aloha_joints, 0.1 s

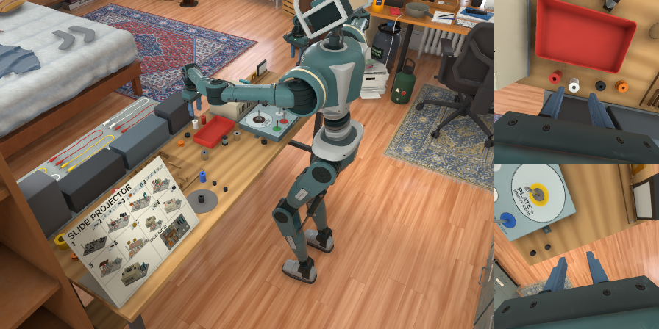R joints 69 85 -76 101 -93 84 -64, 390 -474 152, 0 -1 -100, 99 -17 0, 38. L joints 84 21 -95 57 89 -80 36, 595 168 108, 0 0 -100, 0 100 0, 45. Torso joints 447. Base. Camera -457 1410 1201, 39 -63 -67, -85 -52 -1
[1.458, 0.372, -1.666, 0.988, 1.556, -1.405, 0.622, 0.41, 1.212, 1.475, -1.319, 1.756, -1.628, 1.474, -1.121, 0.34, 0.447, 0.000, 0.000, 0.000]

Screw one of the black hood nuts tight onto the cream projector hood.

[1.409, 0.434, -1.656, 0.942, 1.538, -1.366, 0.517, 0.41, 1.213, 1.475, -1.318, 1.755, -1.628, 1.476, -1.121, 0.34, 0.447, 0.000, 0.000, 0.000]
